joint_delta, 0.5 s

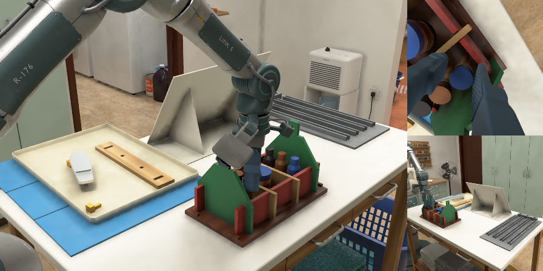R joints 9 45 87 -1 48 -132, 647 -97 977, 0 -1 -100, -83 -56 1, 38. Torso joints 264. Base. Camera -81 -671 1513, 65 64 -41, 70 -71 -1

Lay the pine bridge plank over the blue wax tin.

R474422482501596525528
